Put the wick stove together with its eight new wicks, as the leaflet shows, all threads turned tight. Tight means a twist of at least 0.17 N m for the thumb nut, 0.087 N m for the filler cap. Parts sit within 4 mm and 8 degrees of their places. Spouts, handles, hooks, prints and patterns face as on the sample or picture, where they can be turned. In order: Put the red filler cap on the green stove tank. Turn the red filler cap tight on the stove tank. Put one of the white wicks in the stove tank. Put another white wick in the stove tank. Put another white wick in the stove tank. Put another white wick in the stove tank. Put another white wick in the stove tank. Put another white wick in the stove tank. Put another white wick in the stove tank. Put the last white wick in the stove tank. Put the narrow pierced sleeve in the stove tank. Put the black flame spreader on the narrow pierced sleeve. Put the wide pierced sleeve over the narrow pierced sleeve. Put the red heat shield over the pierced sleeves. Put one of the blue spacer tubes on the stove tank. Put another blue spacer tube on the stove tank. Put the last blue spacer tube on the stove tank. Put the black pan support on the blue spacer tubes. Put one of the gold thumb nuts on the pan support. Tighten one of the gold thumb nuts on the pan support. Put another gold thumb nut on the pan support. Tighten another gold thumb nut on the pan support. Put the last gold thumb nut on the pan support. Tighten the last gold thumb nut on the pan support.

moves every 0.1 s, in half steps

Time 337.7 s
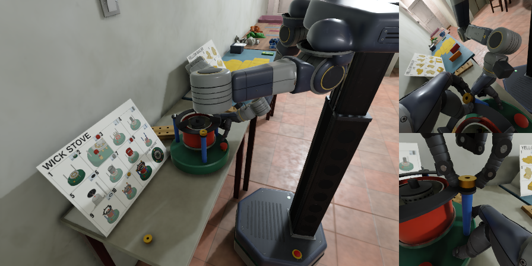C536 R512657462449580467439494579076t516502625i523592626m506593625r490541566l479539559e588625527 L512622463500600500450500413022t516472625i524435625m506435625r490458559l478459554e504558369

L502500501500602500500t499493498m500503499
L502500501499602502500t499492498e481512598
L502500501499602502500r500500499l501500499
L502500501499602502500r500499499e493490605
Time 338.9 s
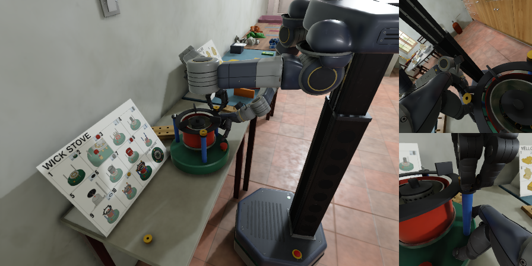C536 R512657462449580468439493579076t516501624i523592626m506593625r490541566l479539559e588626527 L512622464501600500405501530021t516472624i524436625m506436625r490457558l478458552e501561402

Le502530501
Rt489503500 L502498501499496502500t499496499i500502500m500501500
L502498501499490502500t500501500i500499500m500499500
L502500501499486502500t500502500i500498500m500498500
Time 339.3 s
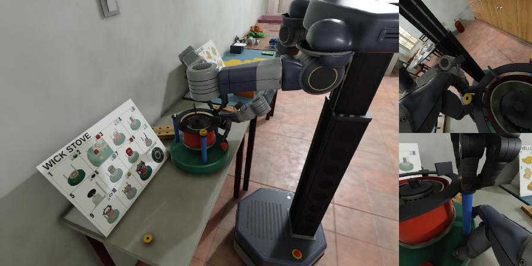C536 R512657462449580468439493579076t516501624i523592626m506592625r490541566l479539559e588625527 L513622464501600500403501525023t516474625i524435625m506436625r490457558l478458552e501565401

L500500500499486502500t500502500i500497500m500497500
L501500498499464502500t500503500i500496500m500496500e498498467
L501500498499426502500
L499500497499404502500m500498500
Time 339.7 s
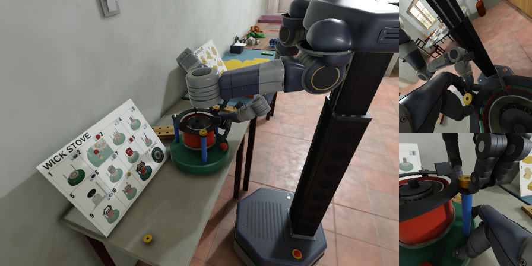C536 R512657462449580468439493579076t516501624i523592626m507592625r490541566l479539559e588625527 L513622464500600499401500485030t516477625i524431625m506432625r490457558l478458552e501566393

L499500497502400501500i500499500m500498500r500500502l500501502
L500500500502400501500t499500500i500499500l500502503
L500500500500398500500r500503504l500501502e523498408
L501500498500402500500r500502504l501502503
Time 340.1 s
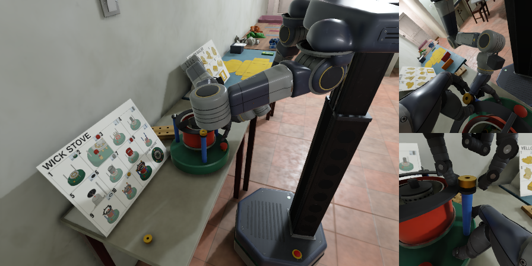C536 R512657462449580468439493579076t516501624i523592626m506592626r490541566l479539559e588625527 L512622464500600499440499420032t515477625i524430625m506430625r490459561l478460555e504568372

L501498498502408501500r499500503l501502503e521466437
Rm499498500 L502498501502414501500r500499503
L502500501500424500500r500500502l500500502
L502500501501432498500r500500502e504474489
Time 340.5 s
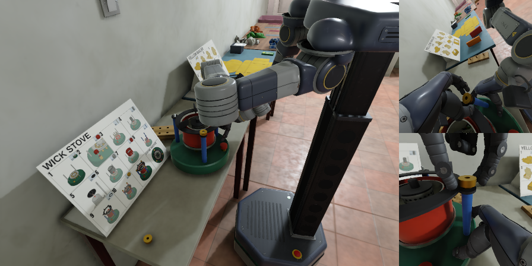C536 R513657462449580467439494579076t516501625i523592626m506593625r490541566l479539559e588625527 L513622463500600499498499400032t515477625i524430625m506430625r490459565l479462558e507559361

L500500500501434498500r500501501
L500500500500434500500r500501501l500499501
Rt488502499 L502500501500432500500
L501500503500426500500
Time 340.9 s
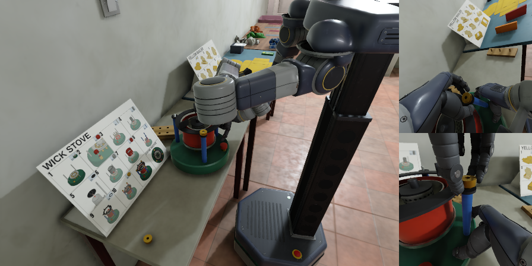C536 R512657462449580467439494579076t516501624i523592626m506592625r490541566l479539559e588625527 L513622463501600499547499412032t515477625i524430625m506430625r490460566l479461559e507560363

L499498504500414500500
L497498501499404502500e474534593
L499500502499398502500
Rt489502499 L499500502499410502500e486532606
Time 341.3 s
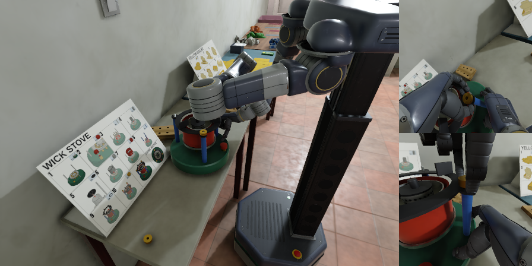C536 R512657462449580467439494579076t516501624i523592626m506592625r490541566l479539559e588625527 L513622464500600500590500457032t515477625i524430625m506430625r490460566l479461559e502568381

Rm498498500 L502500501499450502500
L501500498498484499500
hold
L501500498500500500500
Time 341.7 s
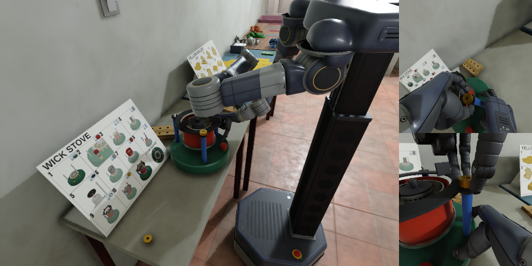C536 R512657462449580467439494579076t516501624i523592626m506592625r490541566l479539559e588625527 L512622464500600500598500479032t515477625i524430625m506430625r490460566l479461559e501570389

hold
hold
L501500498500504500500t500494500i500504500m500505500
L501500498500508500500
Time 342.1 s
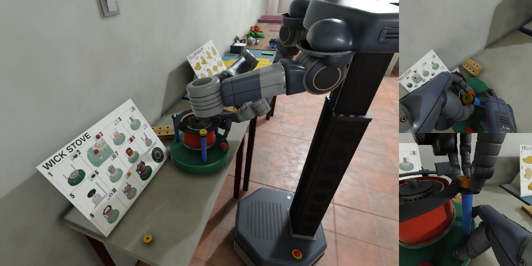C536 R512657462449580467439494579076t516501624i523592626m506592625r490541566l479539559e588625527 L513622463500600500597500477027t515474625i524432625m506433625r490460566l479461559e502570388

L500500500500510500500t500494500i500504500m500505500
Rm499498501 L502500501500510500500t500495500i500504500m500504500
L502500501500508500500t500497499i500501500m500501500
L500500500500514500500t500494498i499502499m500502499r500499498l500500498
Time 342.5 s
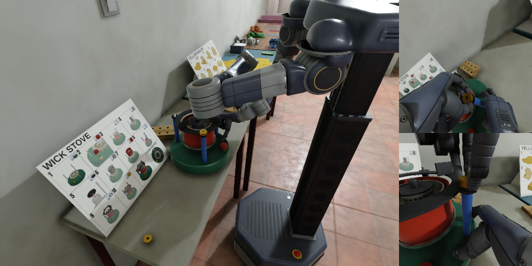C536 R512657462449580468439493579076t516501624i523592626m506592625r490541566l479539559e588625527 L513622464500600500595500470022t515472625i524434626m506435626r490460566l479461559e502570386

L500500500500548500500r500500497e505476444
Rt489503500 L502500501500584500500t501492498i500504499m500504498r500500497l501500497
L501500498500596500500m500504499r500500497e525466400
L503500499500594500500t501491498r500500497l501499498
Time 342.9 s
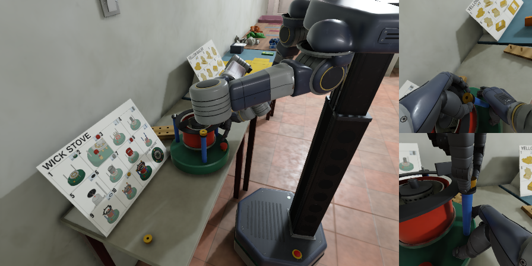C536 R512657462449580468439493579076t516502625i523592626m506592626r490541566l479539559e588625527 L512622463500600499561499420021t515471624i524435625m506436625r490460562l479461556e504564370

L502500501501582498500t500492498r500500497l500500498e516442448
L502500501501570498500i499504499r500500497l500500498
Rt489502499 L502500501502564501500r500499498l500499498
Rm499499500 L502500501502564501500
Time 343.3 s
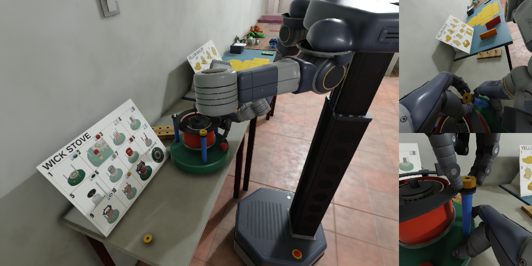C536 R512657462449580467439494579076t516501625i523592626m506592626r490541566l479539559e588625527 L512622463499600500511500401020t515471624i524435625m506436625r490459559l479460553e507554362

L500500500500564500500
L500500500501564498500t501492498r499499499l500499499e495528507
L502500501501570498500
L502500501500584500500
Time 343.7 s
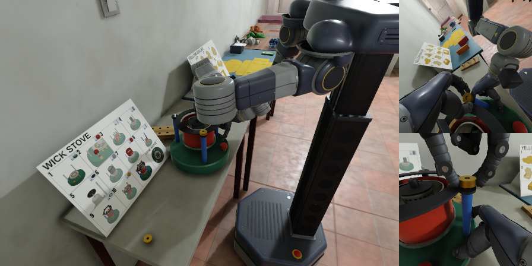C536 R512657462449580467439494579076t516502625i523592626m506592625r490541566l479539559e588625527 L512622463500600500460500408020t515471624i524435625m506436625r490458558l478458552e506560364

L502500501500596500500e479540563
L502500501500600500500
Rt489501499 L502500501500602500500e478510594
L502500501499602502500
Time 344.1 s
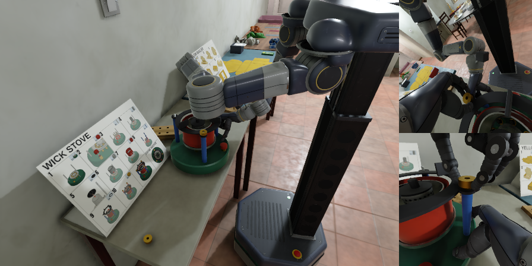C536 R512657462449580467439494579076t516501625i523592626m506592625r490541566l479539559e588625527 L512622464500600500407500462020t515471624i524435625m506436625r490458558l478458552e502566380

L503500499499602502500e488490601
L503500499499602502500e494478603
L503500499499586502500
Rt489502498 L503500499499546502500
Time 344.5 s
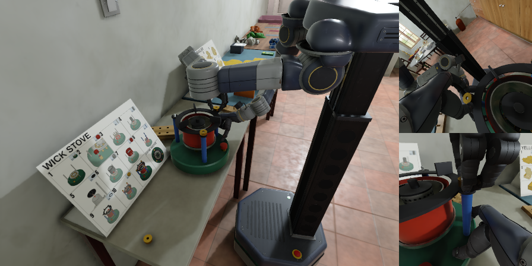C536 R512657462449580467439494579076t516501625i523592626m506592625r490541566l479539559e588625527 L512622464500600500403500524021t516472624i524435625m506437625r490458558l478458552e501564400

hold
hold
hold
L503500499499494502500t499495499i500502500m500501499
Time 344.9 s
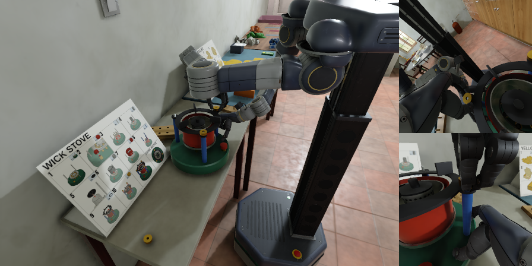C536 R512657462449580468439493579076t516501624i523592626m506593625r490541566l479539559e588625527 L512622464500600500404500529021t516472624i524436625m506437625r490458558l478458552e501564402

Rt489503500 L501500498499488502500t500499500i500501500m500501500
L501500498500486500500t500501500i500499500m500499500
L501500498500480500500t500502500i500497500m500497500
L500500500499452502500t501503500i500495500m500496500e499500454
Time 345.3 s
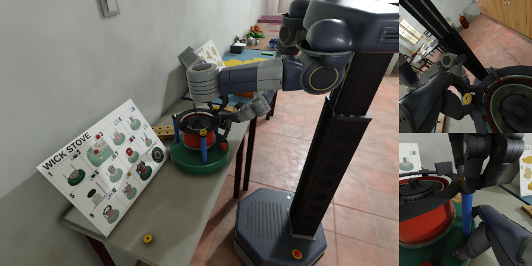C536 R513657462449580467439494579076t516501624i523592626m506593625r490541566l479539559e588625527 L513622464500600500401500514026t516475625i524434625m506435625r490458558l478458552e501565399

L501500498499420502500t501503500i500497500m500496500
L499500497500406500500e506512408
L499500497502404501500t500501500i500499500m500497500r500500502l500501502
L501500498502406501500t499500500l501503503e518498406
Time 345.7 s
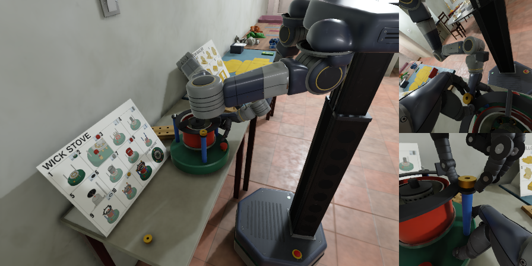C536 R512657462449580467439494579076t516501624i523592626m506593625r490541566l479539559e588625527 L512622464500600500416500446031t516477625i524431625m506431625r490458559l478459553e502566381

L500500500500406500500r500501506l501502503
L500500500500404500500l500500502e522474429
Rm498499501 L503500499502412501500r500501505l500500502
L503498499503446499500r500500502
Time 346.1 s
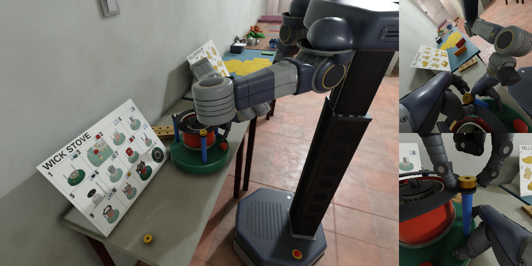C536 R512657462449580468439494579076t516501624i523592626m506593625r490541566l479539559e588624527 L512622463500600500463500407032t516477625i524430625m506430625r490460564l478460556e506561365

Lr500500502l500500502e503488493
Rm498498500
Ll501500502
Lt499495500i500504500m500504500
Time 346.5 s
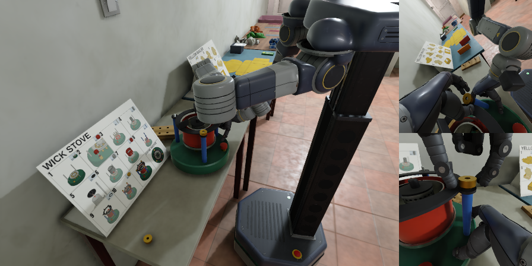C536 R512657462449580468439493579076t516501624i523592626m506592625r490541566l479539559e588625527 L513622464500600500470500405032t515477625i524431625m506430625r490460566l479461559e507559363

L502500501499504502500t499494500m500505500
L502500501499508502500t500494500i500505500m500505500
Rm499498500 L500500500500508500500t500498500i500505500m500505500
L500500500500508500500t500495499i500501500m500501500r500500499
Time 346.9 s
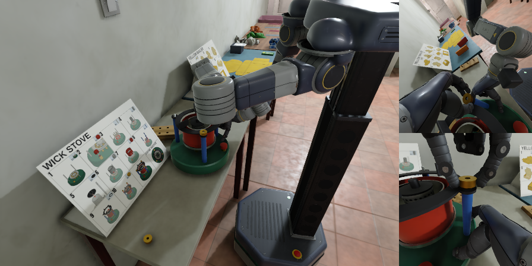C536 R512657462449580467439493579076t516501624i523592626m506593625r490541566l479539559e588625527 L513622464500600500465500406022t515473625i524436626m506435626r490460566l479461559e506560364

L500500500500508500500t501492497i499501499m500502498r500500497l500500498
L500500500500516500500
L500500500500546500500t500491498i499504499m500504499r500500497l501500497
L502500501500578500500r500500497e481526559
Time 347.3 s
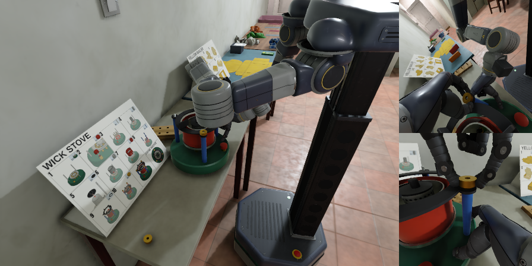C536 R512657462449580467439494579076t516502624i523592626m506593625r490541566l479539559e588625527 L512622463500600500448500414021t516471624i523435625m506435625r490460563l479461557e505564367

L502500501498592499500t499492499i500505499m500505499r500500497l501499498
L502500501500596500500r500500497l500500498e478506588
L502500501500596500500
Rt489502500m499498501 L502500501499596502500t499491498i499503500r500499498l500499498e488490594
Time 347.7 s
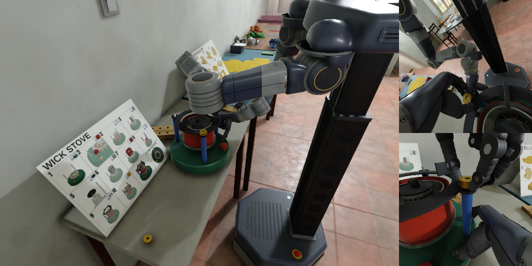C536 R512657462449580467439494579076t516501624i523592626m506592625r490541566l479539559e588625527 L512622463500600500405500470021t516471625i524436625m506436625r490460560l479460554e501566385

L502500501499594502500
L502500501500588500500e500484588
L502500501500554500500i500503499m500503499r500499498
L502500501499518502500
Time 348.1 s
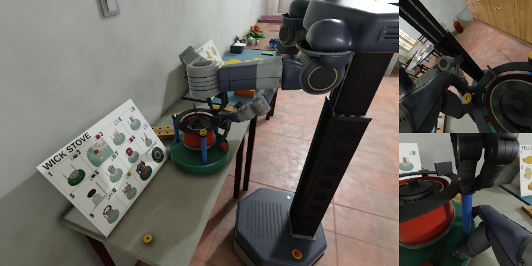C536 R512657462449580467439494579076t516501625i523592626m506592625r490541566l479539559e588625527 L512622464501600500404501528021t517472625i524436626m506436625r490459558l479459553e501563401

hold
Rt489502499 Lt496491498
Rm499499500 Lt497493498i500502499m500502499
Rt489502498 L503500499500494500500t499498500i500501500m500501500
